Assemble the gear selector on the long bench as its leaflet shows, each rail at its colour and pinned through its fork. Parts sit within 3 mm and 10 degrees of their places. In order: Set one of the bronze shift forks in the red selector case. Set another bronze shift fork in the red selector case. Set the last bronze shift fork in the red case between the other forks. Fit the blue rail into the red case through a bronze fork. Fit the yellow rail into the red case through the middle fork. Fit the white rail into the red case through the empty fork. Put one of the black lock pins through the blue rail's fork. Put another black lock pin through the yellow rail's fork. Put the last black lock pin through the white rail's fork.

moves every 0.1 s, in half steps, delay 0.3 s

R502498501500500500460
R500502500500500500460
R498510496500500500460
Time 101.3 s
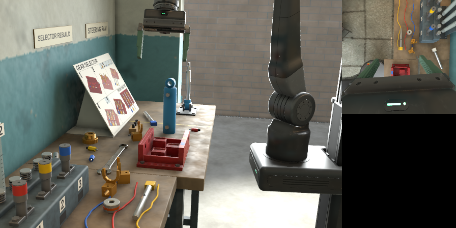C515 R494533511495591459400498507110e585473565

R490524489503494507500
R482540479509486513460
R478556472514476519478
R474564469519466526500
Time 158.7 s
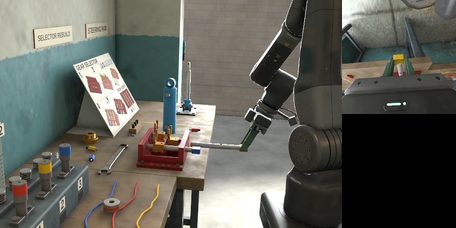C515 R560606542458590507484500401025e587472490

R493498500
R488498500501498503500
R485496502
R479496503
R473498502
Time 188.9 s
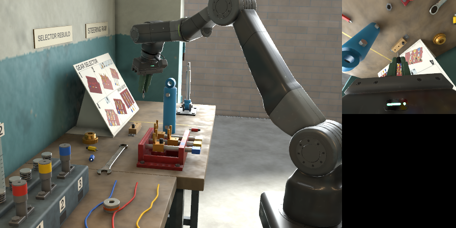C515 R477576604480595523424500434011e542495519

R557498396502464504500
R559500397505464510500
R559500397505464515500
R555508402505464515500
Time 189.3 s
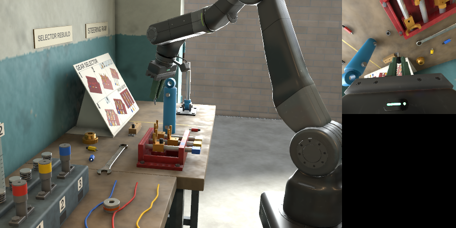C515 R489576581475595516445500416011e556482504

R546538420505468515500
R533566441503472514500
R519570467502482508500
R509556487
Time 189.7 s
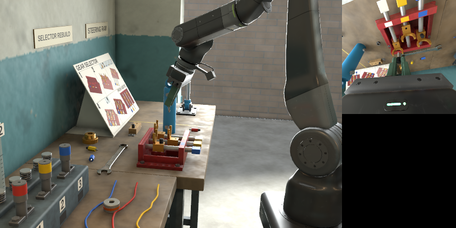C515 R501577558461592512470500404011e572474490

R502536497500498500500
R501520498
R501508498
hold
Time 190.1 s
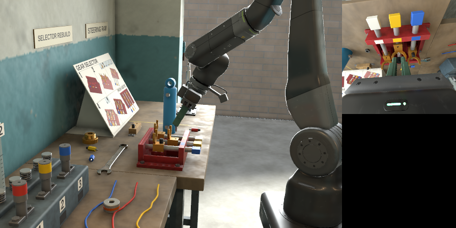C515 R506591550454588508484500401011e572474491

hold
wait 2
R500500500
hold
hold
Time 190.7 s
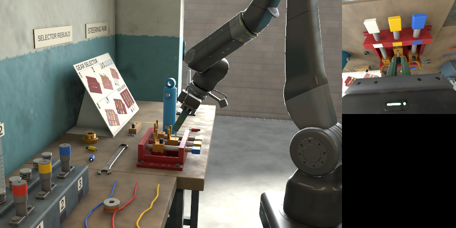C515 R506594550454588507484500401011e571475493

hold
R501502498
R501506498
R500510500499500502500
R500512500
R501514498498500499500
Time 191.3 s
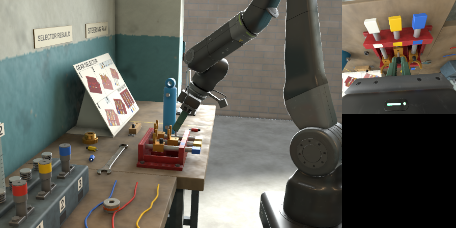C515 R506594550454588507484500401011e570475493

R501516498
R499516497
R501516498
R501512498
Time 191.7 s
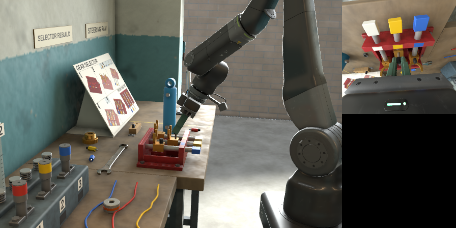C515 R506597550454588507484499401011e569476495

R501508498
hold
hold
R500500500500500500510
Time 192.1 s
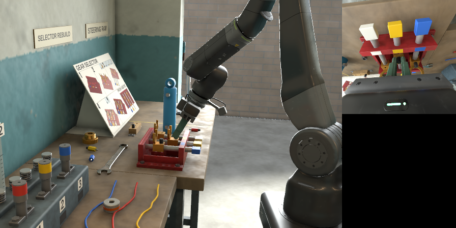C515 R506601550454589506484499401011e566477497

hold
hold
R501500498
R501498498
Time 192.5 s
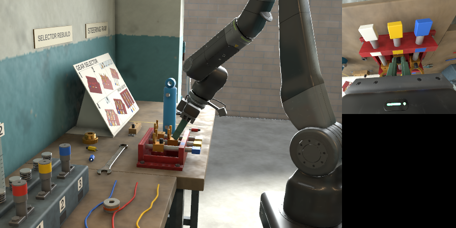C515 R506601550454589506484499401011e566477497

R501492498
R504482498
R506468499
R502456504500502500503
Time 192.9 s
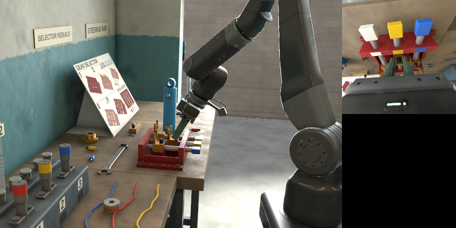C515 R506601550454589506484499401021e566477497

R488444526500512500500
R473438549499522497500
R456450572499528497500
R444470588501534498500
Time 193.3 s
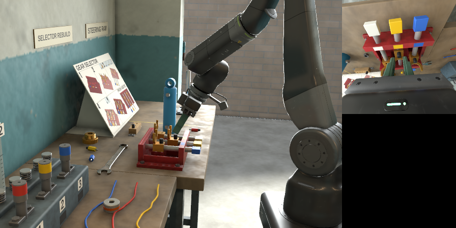C515 R506595551454589507484499401021e570475494

R437488595501536498500
R432498594503536499500
R432506594503536502500
R434512593503536502500
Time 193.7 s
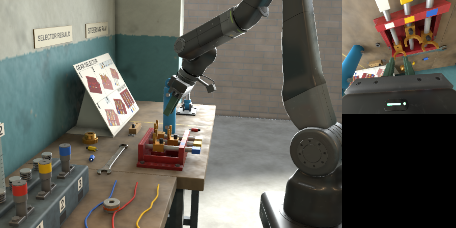C515 R497584566458589515464499407024e566476496

R436520592505536503500
R436530589506536506500
R441544581506534506500
R450556570506530506500
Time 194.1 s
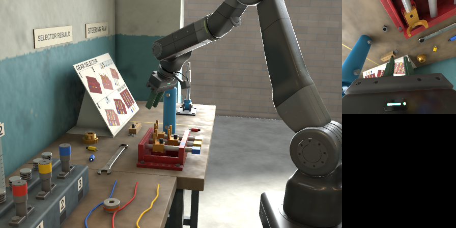C515 R483585587464589527440500420024e552485508

R468554546504520505500
R484546521
R496532507502502501500
R499520502
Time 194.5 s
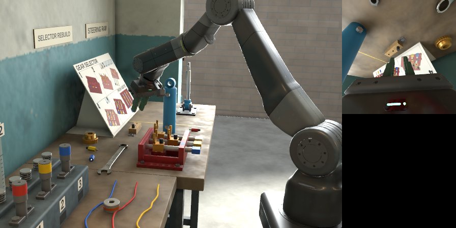C515 R469595606470587538421500438024e537498520

R501508498
hold
hold
hold
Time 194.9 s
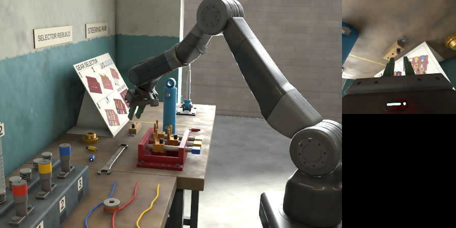C515 R467602609471587540419500441024e533504523

hold
R501508498
R500518500
R498528503
R500530504
R501524503
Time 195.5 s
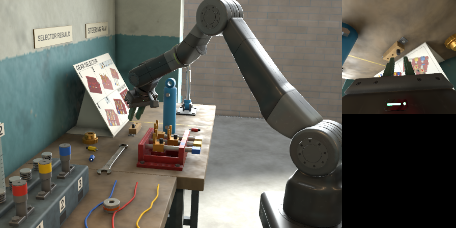C515 R467604609470587540419500441024e533504523

R500514500
hold
hold
R501498498500500500476
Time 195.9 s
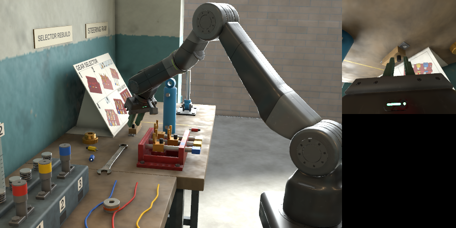C515 R467610610471587540419500441024e531508526

hold
hold
hold
hold
hold
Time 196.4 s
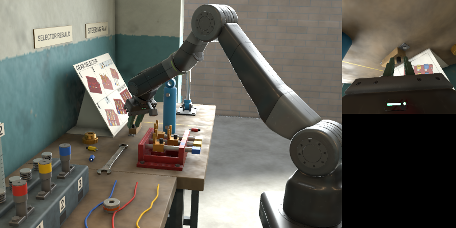C515 R466611610471587540419500441024e530508526

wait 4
R504496498
hold
hold
hold
R502490497
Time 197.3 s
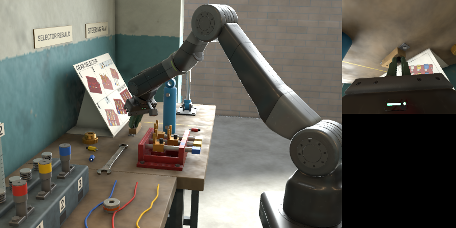C515 R466611610471587540419500441011e530508526

R502480497
R501468498
R501458498
R503440495500494500500
R508420488502486501500
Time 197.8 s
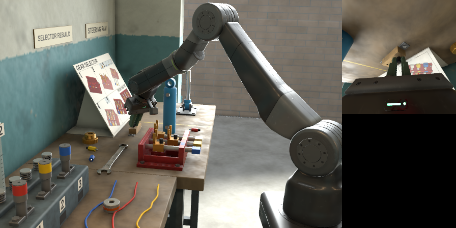C515 R467609610471587540419500441011e531507525

R518404476500476500500
R528400461500468500500
R538414441500462500500
R548434421500462500500
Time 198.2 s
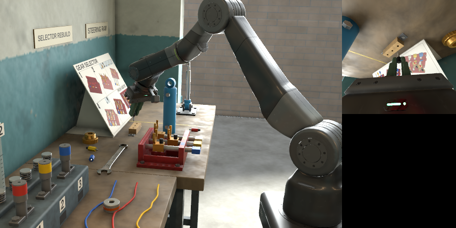C515 R467596609468586539422500437011e536501522

R555460410498462499500
R561482401498462499500
R562504400498462499500
R563520402498462499500
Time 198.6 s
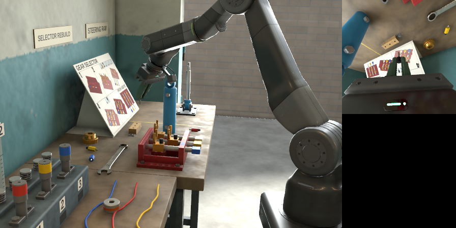C515 R475578597459586530442500419011e549488512

R556544412500462500500
R546562428500466500500
R528562456498478499500
R513552480
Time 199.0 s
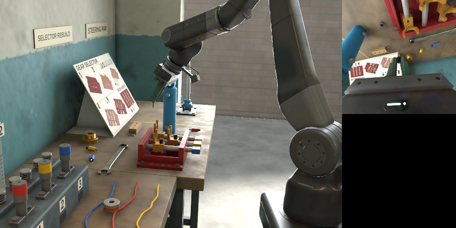C515 R488578576452586516467500406011e563479501

R504536493
R502520497
R501508498
hold
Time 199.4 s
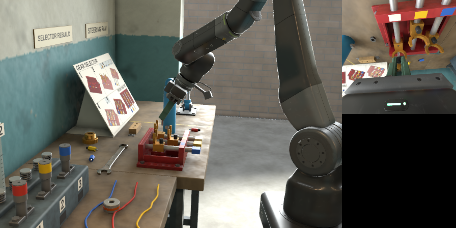C515 R494591565450586508484499401011e563479502

R501498498500498500500
hold
hold
R501502498
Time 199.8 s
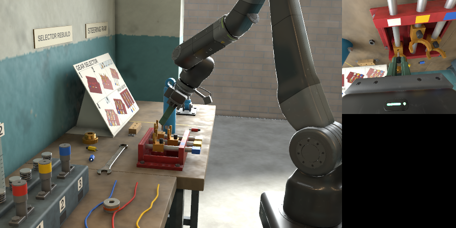C515 R494594565450586508484499401011e562479503

R501506498
R501510498501500498500
R501512498
R499514497
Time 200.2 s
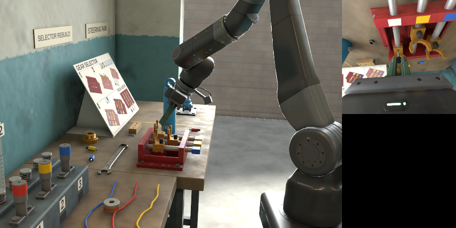C515 R495594565450587507485499401011e562480503

R501516498
R501516498
R501514498
R501512498
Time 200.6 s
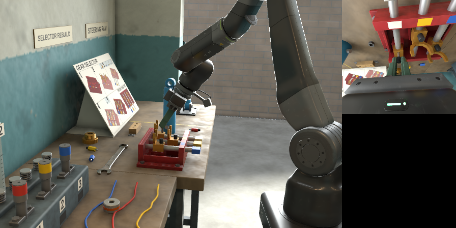C515 R494597565451587507485500401011e560480505

R501508498
hold
R501500498
hold
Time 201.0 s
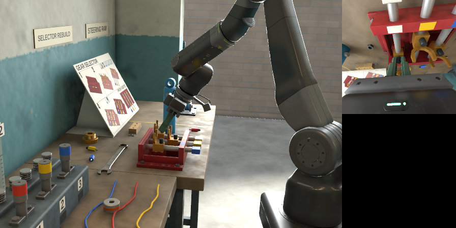C515 R494600565451587507485500401011e559482506

hold
R501500498500500500510
hold
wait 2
R501494498
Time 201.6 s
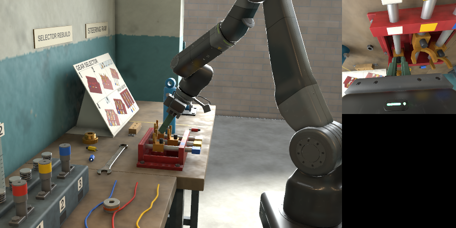C515 R494601565451587507485500401011e558482507

R504486498
R507476497
R509464496
R523450493500500500540
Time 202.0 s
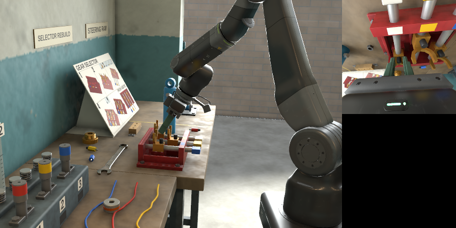C515 R494601565451587507485500401021e559482507

R544436490500500500540
R568432487502500501540
R588440485500500500539
R593456484
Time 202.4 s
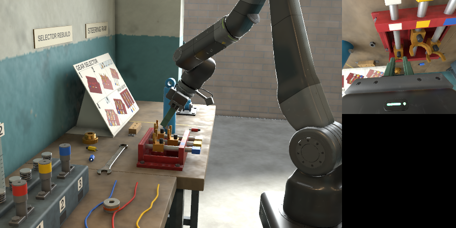C515 R497593565451587507484500401021e563479502

R588472485
R570484488
R547492490
R526496493
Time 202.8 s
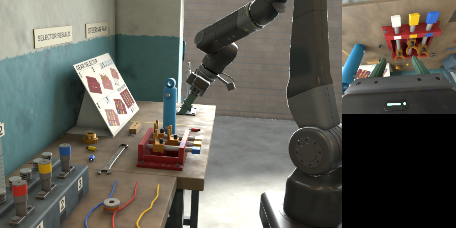C515 R515580562451587508484500401070e578473491

R511498498
hold
hold
hold
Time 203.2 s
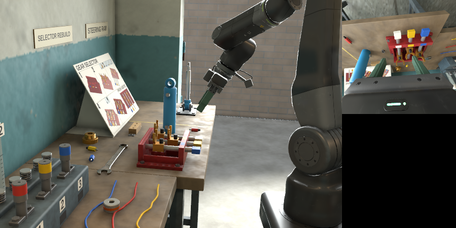C515 R526578560451587507484500401070e584472486

hold
hold
R498500499
hold
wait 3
